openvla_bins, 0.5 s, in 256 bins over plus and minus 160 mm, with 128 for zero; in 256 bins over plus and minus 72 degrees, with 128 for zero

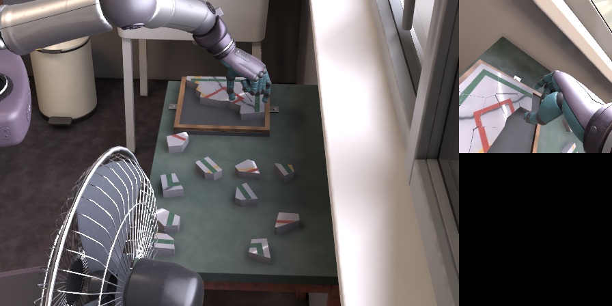R 46 -134 1809, 0 80 59, 99 7 -10, 42, tips 15 8 125, 15 85 126, 7 43 74, -10 40 65, -21 39 59. Base. Camera 1052, 1 -80 -60

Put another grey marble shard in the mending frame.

49 161 87 128 184 170 112 128 128 128 128 128 128 128 128 128 128 128 128 128 128 128 128 128 128
